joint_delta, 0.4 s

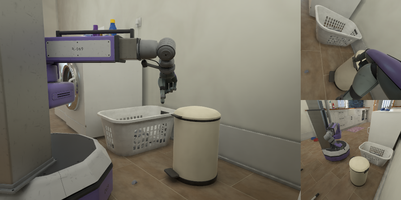R joints 91 90 49 37 -91 -90, 153 -514 462, 0 0 -100, 100 0 0, 65, tips 15 -10 122, 16 103 119, 6 37 87, -9 31 79, -18 32 71. Torso joints 161. Camera -727 -575 582, 98 13 -14, 14 -99 1

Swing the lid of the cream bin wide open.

R500501500500499500501t500500500i500500500m500500500r500500499l501500500 T462
